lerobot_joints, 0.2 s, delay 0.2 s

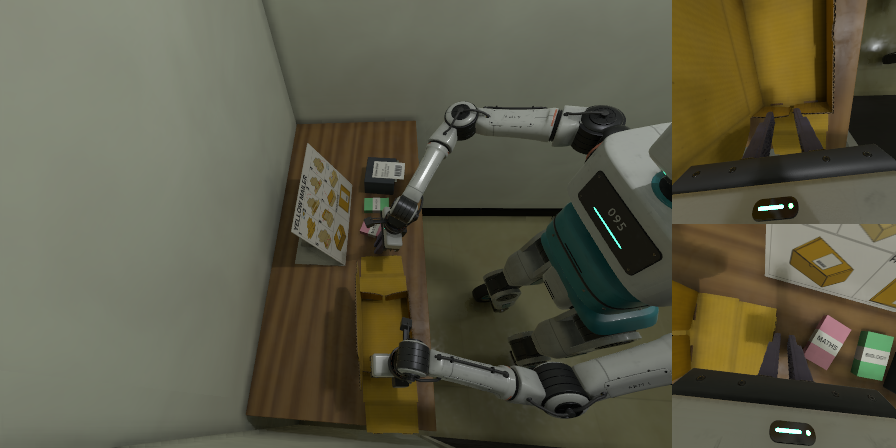R joints 78 35 -97 82 -113 68 -119, 580 -222 28, 26 -7 -96, -15 -99 3, 14. L joints 57 8 -32 55 29 -94 -77, 642 167 73, 19 -3 -98, -97 14 -19, 36. Torso joints 392. Base. Camera 686 261 1061, 2 -51 -86, -98 15 -11
{"right_j1.pos": 77.9, "right_j2.pos": 35.4, "right_j3.pos": -97.5, "right_j4.pos": 81.5, "right_j5.pos": -112.6, "right_j6.pos": 67.9, "right_j7.pos": -119.0, "right_grip.pos": 11, "left_j1.pos": 57.5, "left_j2.pos": 7.7, "left_j3.pos": -31.9, "left_j4.pos": 55.3, "left_j5.pos": 29.2, "left_j6.pos": -94.4, "left_j7.pos": -77.0, "left_grip.pos": 28, "t1.pos": 391.7, "forward.pos": 0.0, "left.pos": 0.0, "turn_left.pos": 0.0}

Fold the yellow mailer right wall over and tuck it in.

{"right_j1.pos": 77.6, "right_j2.pos": 34.5, "right_j3.pos": -97.4, "right_j4.pos": 79.8, "right_j5.pos": -112.1, "right_j6.pos": 67.8, "right_j7.pos": -119.8, "right_grip.pos": 11, "left_j1.pos": 56.2, "left_j2.pos": 7.6, "left_j3.pos": -32.1, "left_j4.pos": 54.0, "left_j5.pos": 28.8, "left_j6.pos": -91.8, "left_j7.pos": -77.2, "left_grip.pos": 28, "t1.pos": 390.7, "forward.pos": 0.1, "left.pos": -0.1, "turn_left.pos": 0.0}
